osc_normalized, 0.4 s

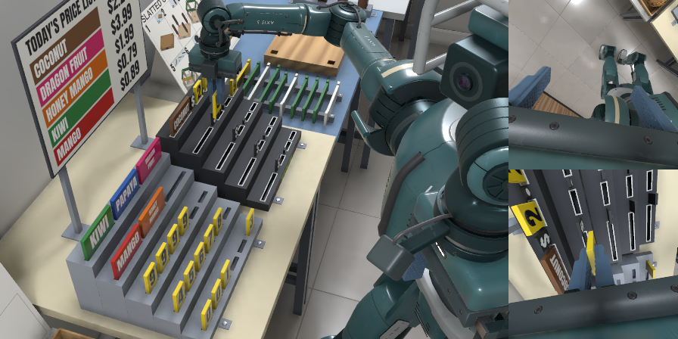R 348 -538 223, 0 0 -100, -86 50 0, 7. L 268 318 543, 0 0 -100, 0 -100 0, 110. Base. Camera 516 598 1025, -17 -73 -67, -98 21 1

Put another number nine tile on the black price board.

[-0.209, -0.515, 0.025, 0.000, 0.000, 0.000, 1.00, 0.000, 0.000, 0.000, 0.000, 0.000, 0.000, -1.00, 0.000, 0.000, 0.000]
